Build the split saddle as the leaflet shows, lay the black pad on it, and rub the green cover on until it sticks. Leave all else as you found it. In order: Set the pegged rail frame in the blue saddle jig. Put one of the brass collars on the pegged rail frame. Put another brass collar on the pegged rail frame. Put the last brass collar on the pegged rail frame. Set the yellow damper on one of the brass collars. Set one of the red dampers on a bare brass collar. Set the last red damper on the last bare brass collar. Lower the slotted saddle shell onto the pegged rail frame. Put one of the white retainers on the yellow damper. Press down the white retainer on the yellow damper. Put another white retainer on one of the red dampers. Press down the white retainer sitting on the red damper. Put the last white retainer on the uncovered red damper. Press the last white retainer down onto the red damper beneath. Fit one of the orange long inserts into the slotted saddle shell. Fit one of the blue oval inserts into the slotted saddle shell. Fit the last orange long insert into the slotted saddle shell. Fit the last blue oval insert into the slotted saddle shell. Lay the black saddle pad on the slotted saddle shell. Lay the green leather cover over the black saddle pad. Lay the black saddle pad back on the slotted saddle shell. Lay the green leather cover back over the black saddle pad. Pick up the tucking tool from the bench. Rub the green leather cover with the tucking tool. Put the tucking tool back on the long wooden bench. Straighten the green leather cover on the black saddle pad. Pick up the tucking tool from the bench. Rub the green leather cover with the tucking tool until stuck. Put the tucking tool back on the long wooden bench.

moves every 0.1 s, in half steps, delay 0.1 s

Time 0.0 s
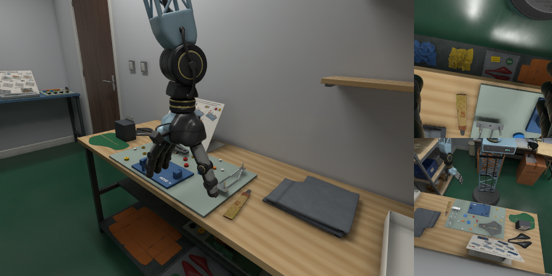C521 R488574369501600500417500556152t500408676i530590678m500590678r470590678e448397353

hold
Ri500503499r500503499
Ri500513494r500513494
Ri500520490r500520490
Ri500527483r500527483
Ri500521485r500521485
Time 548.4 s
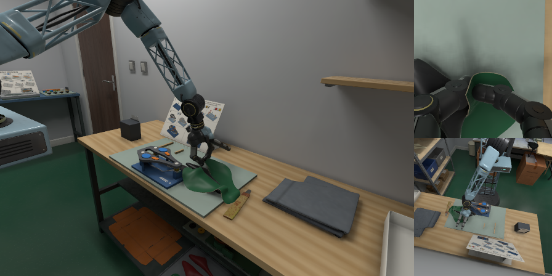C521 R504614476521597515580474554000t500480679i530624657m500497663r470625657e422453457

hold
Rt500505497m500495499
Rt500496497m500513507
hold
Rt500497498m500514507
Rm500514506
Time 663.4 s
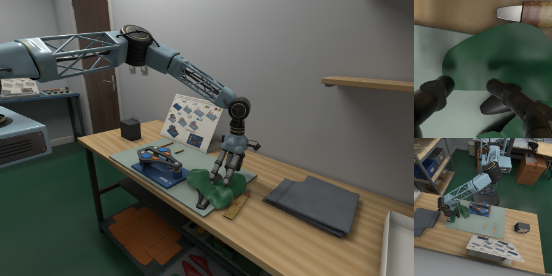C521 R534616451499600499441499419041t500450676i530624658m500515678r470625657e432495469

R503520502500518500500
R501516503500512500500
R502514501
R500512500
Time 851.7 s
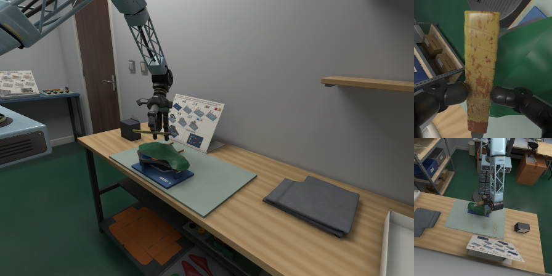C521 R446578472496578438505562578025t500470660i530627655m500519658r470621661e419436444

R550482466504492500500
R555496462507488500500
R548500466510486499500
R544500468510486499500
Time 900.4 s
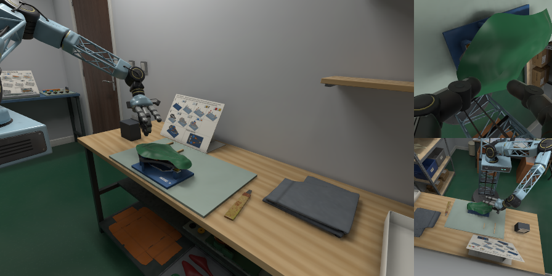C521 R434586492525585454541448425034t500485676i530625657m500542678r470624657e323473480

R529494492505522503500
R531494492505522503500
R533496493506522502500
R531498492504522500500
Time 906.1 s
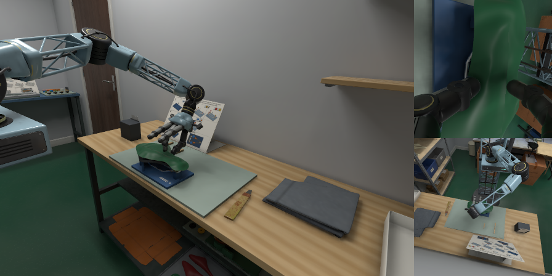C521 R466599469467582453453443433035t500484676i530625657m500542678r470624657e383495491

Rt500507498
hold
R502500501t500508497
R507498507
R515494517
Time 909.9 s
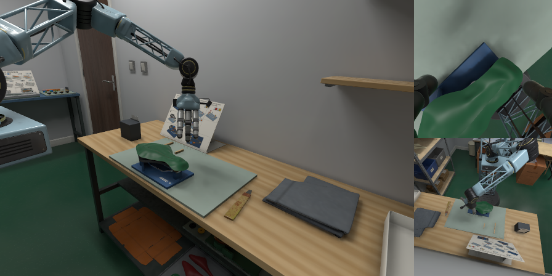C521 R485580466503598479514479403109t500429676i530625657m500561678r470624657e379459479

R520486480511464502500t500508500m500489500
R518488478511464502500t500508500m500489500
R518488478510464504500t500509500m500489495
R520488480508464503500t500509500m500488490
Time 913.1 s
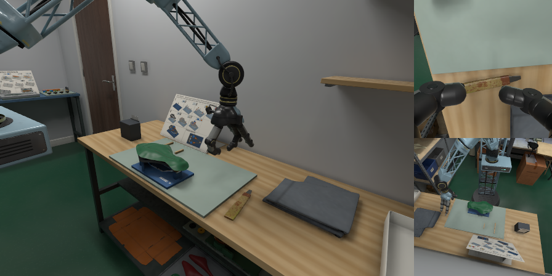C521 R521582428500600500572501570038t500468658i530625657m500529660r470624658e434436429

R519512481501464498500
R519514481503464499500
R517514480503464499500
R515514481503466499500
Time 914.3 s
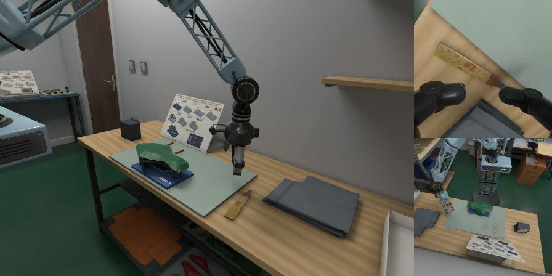C521 R531593417500600504498496600038t500468658i530625657m500529660r470624658e450441411

R510522488503464499500
R509524489503464499500
R509526489502464501500
R509526489502466501500
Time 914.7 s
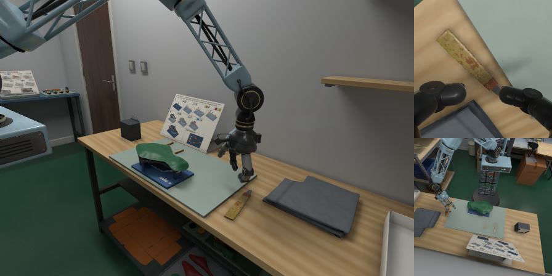C521 R533598414498600505471495596038t500468658i530625657m500529660r470624658e455444405

R510528492503466499500
R507532493503464499500
R507534493502464501500e524526484
R506534494502466501500
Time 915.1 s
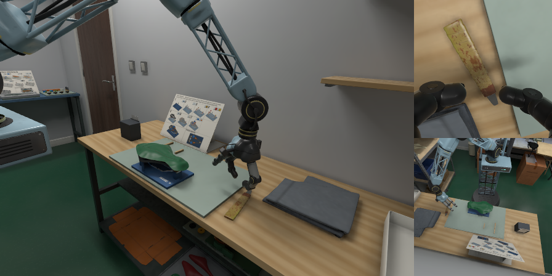C521 R535605412497600505447494584038t500468658i530625657m500529660r470624658e461449400

R505536496502466501500
R502536497502468501500
R501536498502470501500
R503532499503474499500
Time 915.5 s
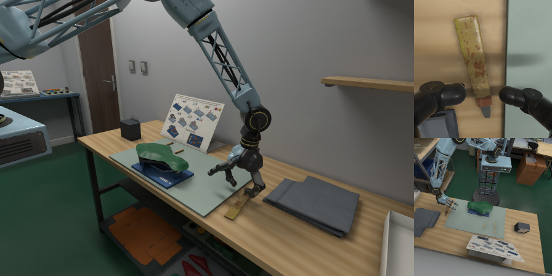C521 R536612412494600505428492569038t500468658i530625657m500529660r470624658e466455396

R501528498501478498500
R500522500500480500500
R500516500500486500500
R501512498500490500500
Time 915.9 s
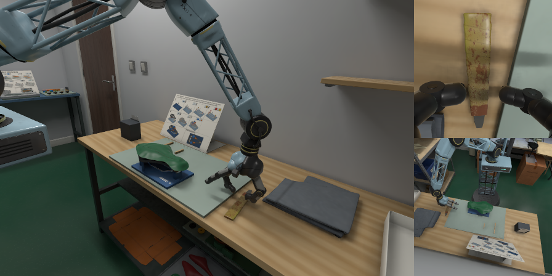C521 R536618411493600505418492557038t500468658i530625657m500529660r470624658e468459395

R500506500
hold
hold
hold
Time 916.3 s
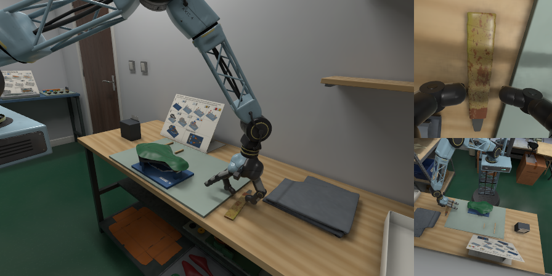C521 R536619411493600504417492555038t500468658i530625657m500529660r470624658e469460395

R503512499
R506524499500498500500
R503530499
R500530500
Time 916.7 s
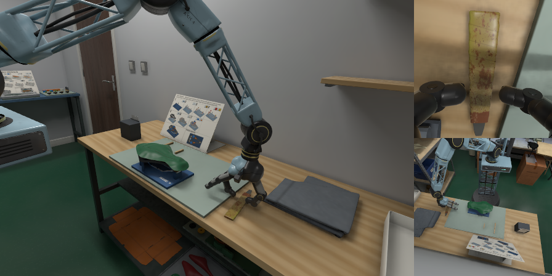C521 R537623411493600504417492555038t500468658i530625657m500529660r470624658e470463394

R500526500
R500522500
R500512500
hold
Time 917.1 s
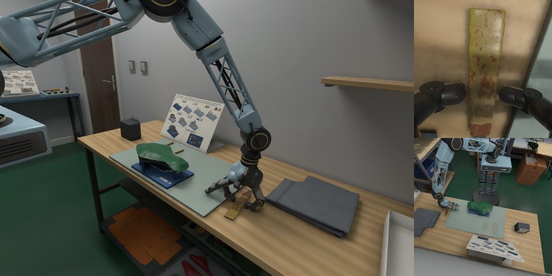C521 R537627411493600504417492555038t500468657i530625657m500529660r470624658e472466395

Rt500500501
hold
Rt500501501m500498500
R498498499t500504501m500495500
R498496499t500508500
Rt500504500m500495500
R500498500t500503500m500495500
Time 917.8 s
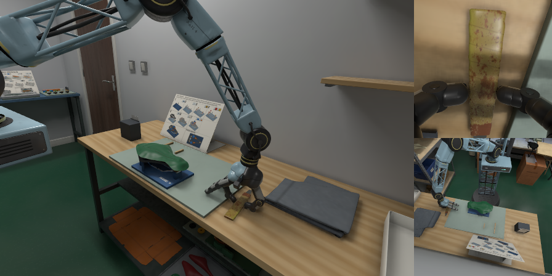C521 R537627411493600504417492555029t500473658i530625657m500525660r470624658e472466394

Rt500499499i500500501m500497499r500501499
Rt500500499i500496504m500495498r500499501
Rt500502498i500494505m500494497r500497502
R500498500t500503499i500493506m500495498r500497503
R500494500i500495504e496496507
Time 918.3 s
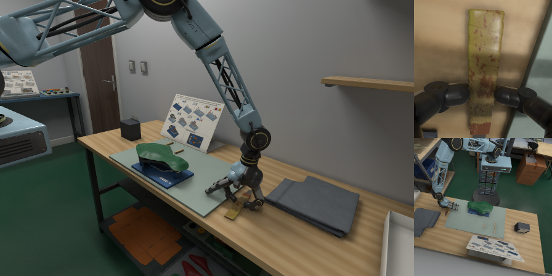C521 R537626411493600504417492555027t500473657i530620661m500523659r470621660e472466394

R500488500i500496503m500496499r500495504
R499480502t500503499i500496503m500495498r500497503
R500468500t500504498i500495503m500494498r500497502
R500454500t500505498i500495503m500493498r500497502
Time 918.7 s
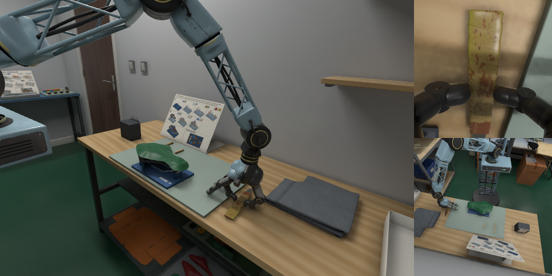C521 R536623411493600504417492555026t500473658i530615665m500522660r470617663e470463395

R500444500t500506498i500495503m500492497r500496503
R499460502i500496503m500491496r500494504
Rt500507497i500496503m500490495r500494504
Rt500508497i500496503m500489495r500495503
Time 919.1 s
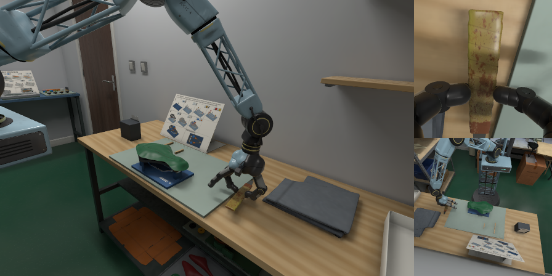C521 R536614411494600504417492555025t500473658i530609669m500522660r470612667e467457394

Ri500496503m500488495r500495503
Rt500508496i500508495r500508494
Rr500509494
Ri500509494m500488494r500509494
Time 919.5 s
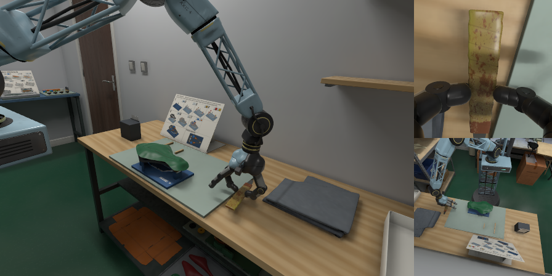C521 R537614411493600504417492555025t500474658i530611668m500522661r470612667e467457394

Ri500507495r500509493
Ri500505496r500508493
Ri500503497
Ri500503497r500505496
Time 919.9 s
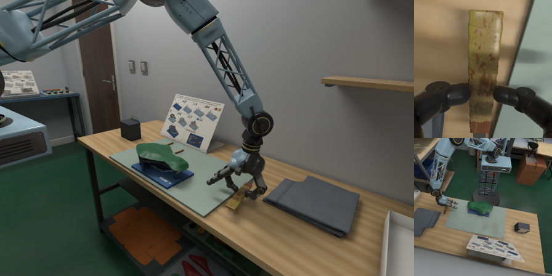C521 R537615411493600504417492555025t500474658i530618663m500522661r470623658e467457394

hold
hold
hold
R480482513
R458464528499502497500
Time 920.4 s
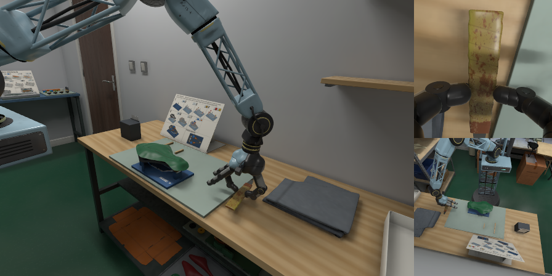C521 R536614412493600504417492555025t500474658i530617664m500522661r470627655e466456395

R435458546498502496500
R420466556497502498500e446442551
R414472561497504498500
R411474562496504495500
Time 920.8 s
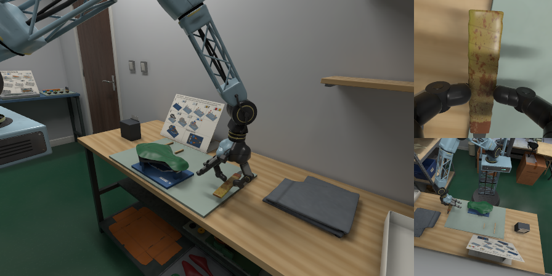C521 R522607422496600503417495556025t500474658i530617664m500522661r470627655e456444404

R409478561496504495500
R410480564497504498500
R411480562497504498500
R411482562497502498500e432468559
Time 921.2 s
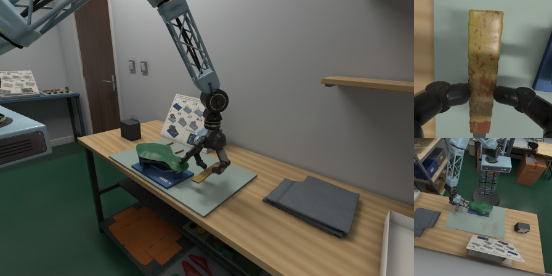C521 R503602436499600501419499559025t500474658i530616664m500522661r470627655e443434415

R410484564497502498500
R409484565495504497500
R411484562496504495500
R411486562498504496500
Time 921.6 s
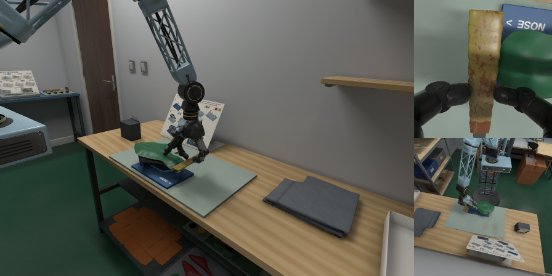C521 R483599449502600499421503561025t500474658i530616664m500522661r470627655e427429427

R410488564497502498500
R410488564495502497500e418488559
R410490564495504497500e413490559
R409490565497504498500e413492551
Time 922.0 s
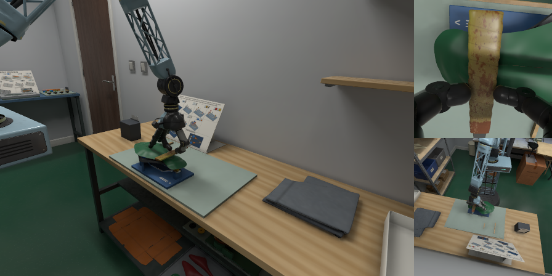C521 R464596463505600496423506563025t500474658i530616664m500522661r470627655e410426439

R411490562497502498500e414496545
R411492562496502495500e414498542
R412496560496504495500e416502539
R418498559497504498500
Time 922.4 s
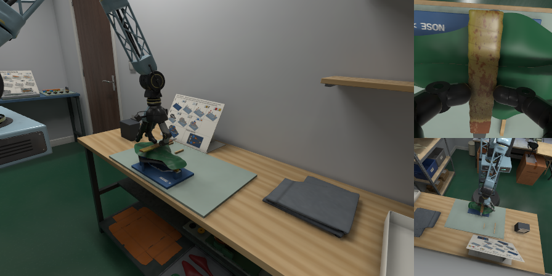C521 R445595477508599494424510565025t500474658i530616664m500522661r470627655e391425448

R435502546497502498500
R452508534
R475518517
R492524505
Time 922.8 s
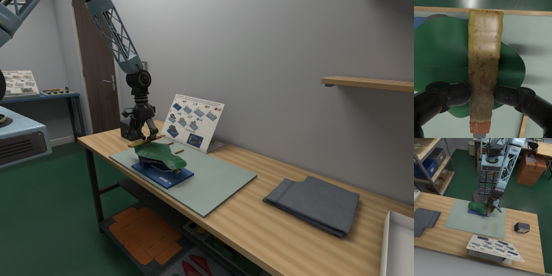C521 R432596486509599492426513566025t500474658i530616664m500522661r470627655e382427453

R500524500
R502516501
R500512500
hold
